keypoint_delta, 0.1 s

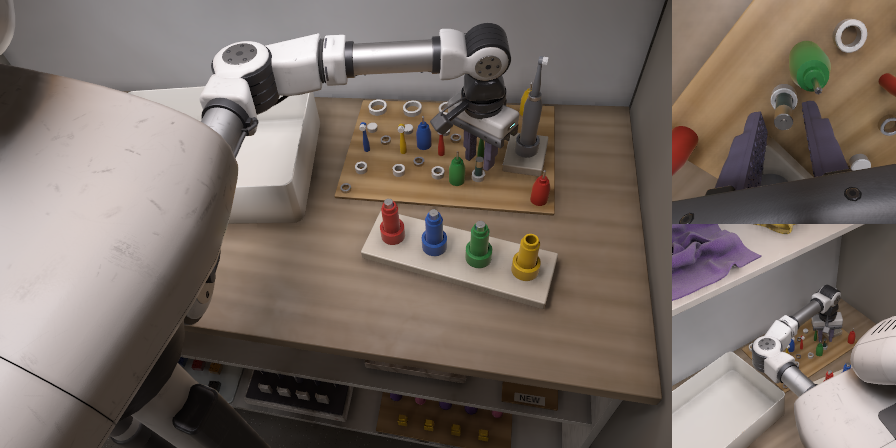R 146 739 699, 1 100 0, -69 1 73, 30. Base. Camera 800, -12 78 61, 99 16 0

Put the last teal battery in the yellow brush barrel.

R500500500480500521520500478 B500500500
